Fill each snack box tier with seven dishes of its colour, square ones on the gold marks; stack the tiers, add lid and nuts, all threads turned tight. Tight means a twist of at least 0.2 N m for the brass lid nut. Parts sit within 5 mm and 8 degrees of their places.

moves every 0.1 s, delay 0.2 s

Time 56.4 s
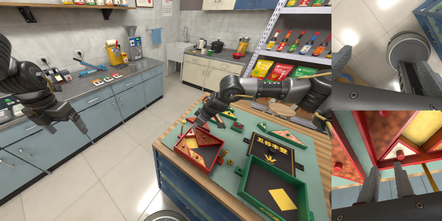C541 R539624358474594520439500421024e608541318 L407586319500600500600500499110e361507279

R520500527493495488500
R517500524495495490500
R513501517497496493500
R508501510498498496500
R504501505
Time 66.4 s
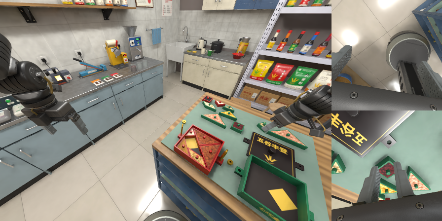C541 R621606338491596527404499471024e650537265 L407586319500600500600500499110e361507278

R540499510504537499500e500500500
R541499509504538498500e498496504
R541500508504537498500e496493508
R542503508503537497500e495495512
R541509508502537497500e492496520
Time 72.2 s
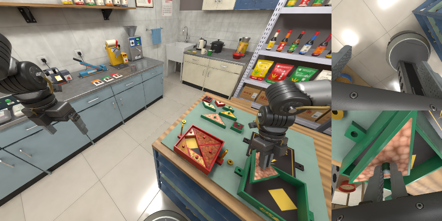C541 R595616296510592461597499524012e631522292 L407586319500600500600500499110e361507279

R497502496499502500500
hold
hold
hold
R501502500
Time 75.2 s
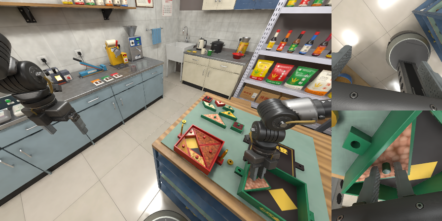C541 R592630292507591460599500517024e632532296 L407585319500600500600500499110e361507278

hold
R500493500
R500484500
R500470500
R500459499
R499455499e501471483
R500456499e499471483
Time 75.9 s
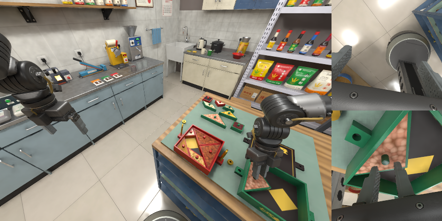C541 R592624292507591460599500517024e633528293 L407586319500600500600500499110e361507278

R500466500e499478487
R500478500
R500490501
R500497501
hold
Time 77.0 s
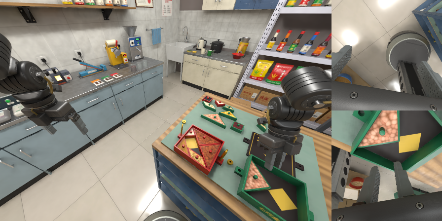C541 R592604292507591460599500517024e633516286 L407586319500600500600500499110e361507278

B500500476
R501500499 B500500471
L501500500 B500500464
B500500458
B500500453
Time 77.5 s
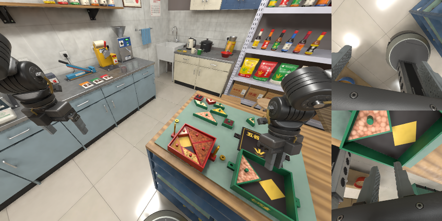C541 R592604292507591460599500517024e633516285 L407586319500600500600500499110e361507278

R501500499 B500500449
L501499501 B500500444
B500500439
B500500435
B500500431
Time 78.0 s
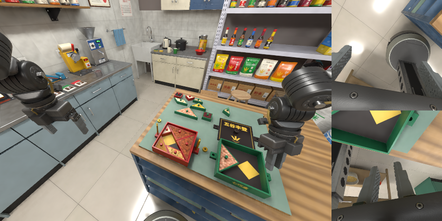C541 R593604292507591460599500517024e631516288 L407586319500600500600500499110e360507276

B500500427
B500500424
R501500499 B500500422
B500500420
B500500418
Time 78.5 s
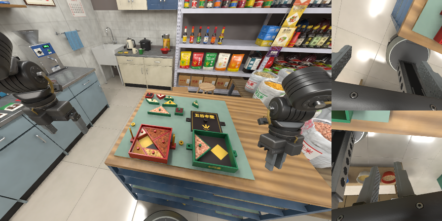C541 R593604292507591460599500517024e631516289 L407586319500600500600500499110e360507275

B500500415
L501500500 B500500416
B500500415
B500500414
B500500415
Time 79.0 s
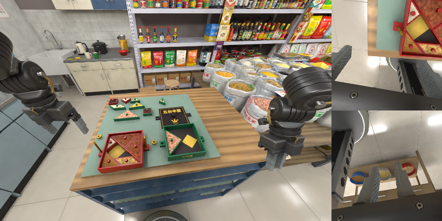C541 R593604292507591460599500517024e631516289 L407586319500600500600500499110e360507274

B500500414
B500500416
B500500418
B500500420
B500500423
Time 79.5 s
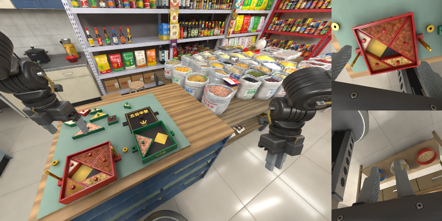C541 R593604292507591460599500517024e633516285 L407586319500600500600500499110e362507279

B500500426
L499500499 B500500430
B500500433
B500500437
B500500441
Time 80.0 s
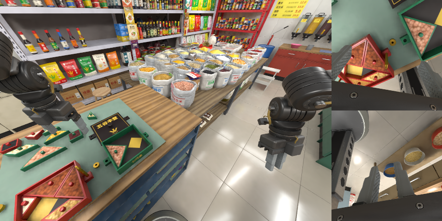C541 R593604292507591460599500517024e631516288 L407586319500600500600500499110e360507275

R500500500 B500500446
B500500450
R499500500 B500500456
L499500499 B500500462
B500500467
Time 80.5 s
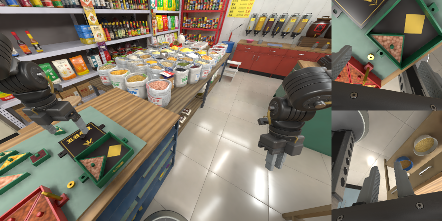C541 R593604292507591460599500517024e632516287 L407586319500600500600500499110e360507277

B500500473
R500500501 B500500479
R500500501 B500500486
R499499501 L499500499 B500500492
B498500497
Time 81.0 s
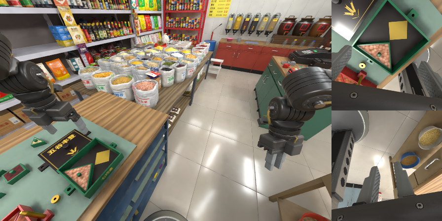C541 R593604292507591460599500517024e632516286 L407586319500600500600500499110e361507278

B489500499
B474500500
B460500501
B450500501
B446500501
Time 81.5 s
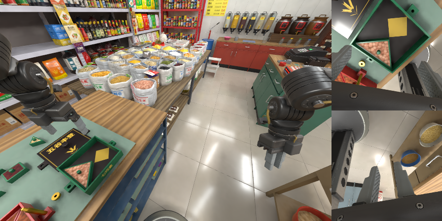C541 R592604292507591459599500517024e633515285 L407586318500600499600500499110e361507278

B448500501
B455500501
B467500500
B484500500
B498500505
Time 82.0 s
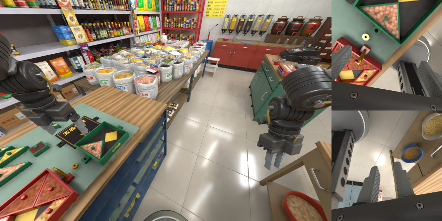C541 R592603292507591460599500517024e633516288 L407585319500600500600500499110e361507281

R500502505 B508500518
B515500535
R498500502 L498501501 B521501550
B525501561
L497500499 B528502566
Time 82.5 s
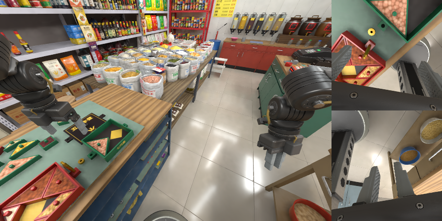C541 R592604292507591460599500517024e632516285 L407585319500600500600500499110e360507278

R499500501 B529502568
B528502567
B525501560
B521501551
B515501537
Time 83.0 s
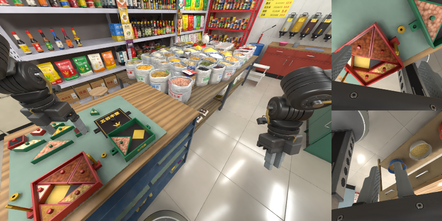C541 R592604292507591460599500517024e634515280 L407586318500600500600500499110e362507279

L501499499 B509500522
hold
R503500497 L503499499
hold
hold
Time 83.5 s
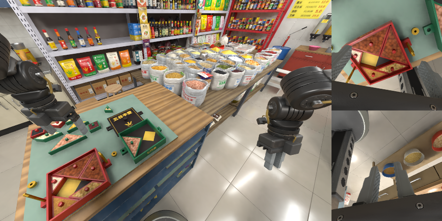C541 R592604292507591460599500517024e633515286 L407586319500600500600500499110e361507278

hold
hold
hold
hold
L496503501500502500460
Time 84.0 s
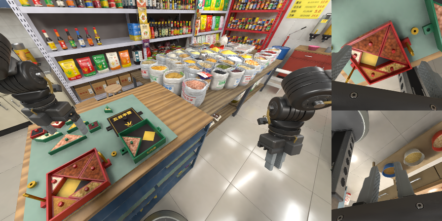C541 R593604292507591460599500517024e633516285 L407586319500600500600500499110e361507278

L490508505500504500460
L480516510500507500460
L471523514500511500460
L463530518500514500460
L458535521501516500460e488524501
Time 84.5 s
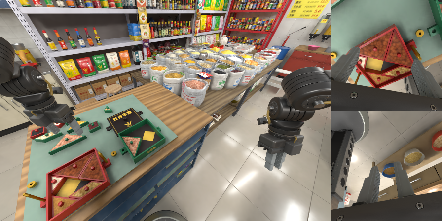C541 R592604292507591460599500517024e633516285 L402589321500600500600500493086e359510279

L456538522501517500467e490522501
L456539522501517501500
L456538522501517501500
L456537522501517500500e495526509
L460532520501515500500e496526509
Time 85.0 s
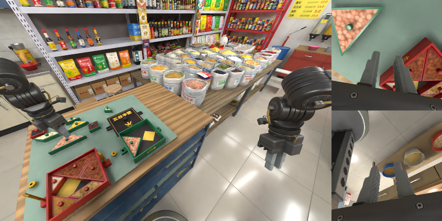C541 R593604292507591460599500517024e633516285 L379610333500600500592500462024e354522280

L466527517501513501500e498523509
L477518512501509501500e500515507
L486510507501505501500
L494503504501503501500
hold
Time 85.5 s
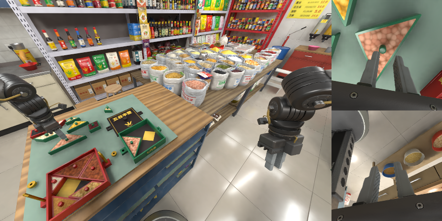C541 R593603292507591460599500517024e633515285 L362624342501600500581499442024e353534285

L500500500500500500500
L500500500
hold
hold
hold
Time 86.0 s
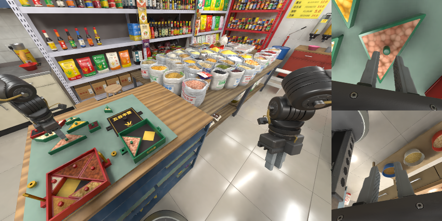C541 R593603292507591460599500517024e633515285 L361624342500600500580500440024e353534285

hold
L501502500
L501505500e498505499
L500509500e498510501
L499512500e498511501
L500514500
L500513500
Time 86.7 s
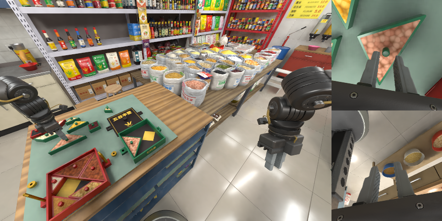C541 R593604292507591460599500517024e633516285 L361626342500600500580500440024e352537286

L500510500
L500505500
L500502500
L500501500
L500500500500500500476
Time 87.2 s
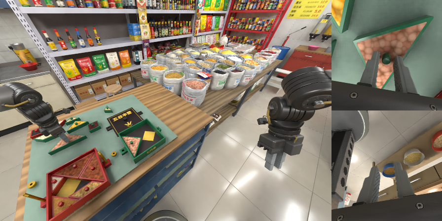C541 R593604292507591460599500517024e633516285 L361632343500600500580500440024e352540287

hold
hold
hold
hold
hold
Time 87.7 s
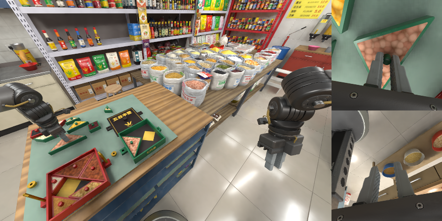C541 R593604292507591460599500517024e633516285 L361632343500600500580500441013e352540287

L500493500
L502485500
L512473499
L524465498
L539468497
L552477496e510484509
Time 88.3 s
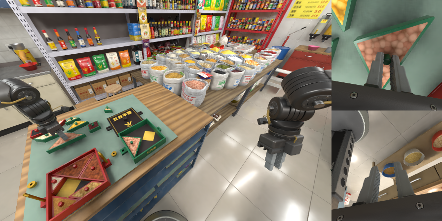C541 R593604292507591460599500517024e633516285 L362628342500600500580500441013e352538286

L559488496e514486516
L562496496e517490521
L563500496e520493525
L563501495e524493527
L563500495e528493529
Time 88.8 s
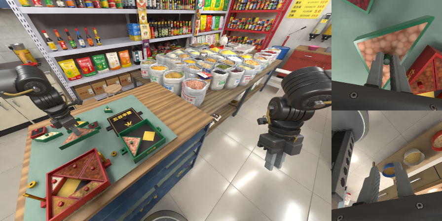C541 R592604292507591460599500517024e633516285 L386616341499600500580501441013e358530292

L564500496e532493531
L564500496e537493532
L563500496e540494531
L564500495e545495531
L563500496500499499500e547496528
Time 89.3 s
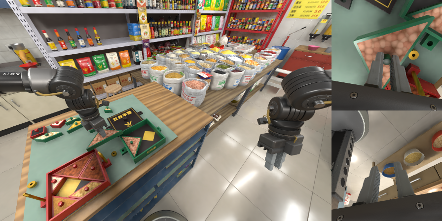C541 R593604292507591460599500517024e633516285 L419616338499600500580501441013e374526307

L563500495e551497526
L562500495e553498523
L558499496e551499519
L552500496e547499514
L538503497
